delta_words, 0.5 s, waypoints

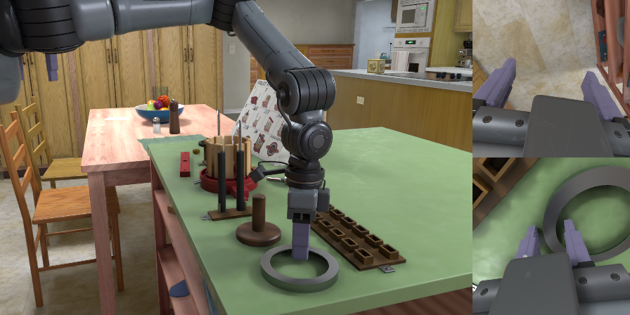R 119 363 689, -1 100 -1, -21 -1 -98, 36. L -545 82 1132, 0 100 0, 98 0 -20, 94. Base. Camera 380, 0 27 96, 100 0 0

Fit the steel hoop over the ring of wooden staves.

R down 3 tipaway 0 close 36 L right 0 B500500500
